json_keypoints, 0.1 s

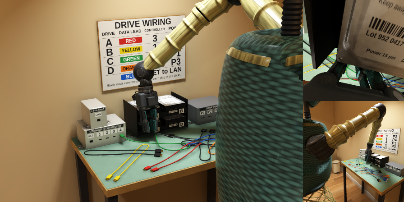R 723 -22 60, -18 2 -98, -10 -100 0, 23. Base. Camera -493 692 619, 82 -49 -30, -52 -85 -3
{"arm": {"points": [744.9, -24.5, 177.8, 725.5, -0.8, 59.7, 721.3, -43.8, 59.7]}, "base": [0.0, 0.0, 0.000]}

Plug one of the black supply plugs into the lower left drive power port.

{"arm": {"points": [750.4, -25.2, 178.1, 733.4, -6.1, 59.7, 730.2, -39.5, 59.5]}, "base": [0.1, 0.0, 0.000]}
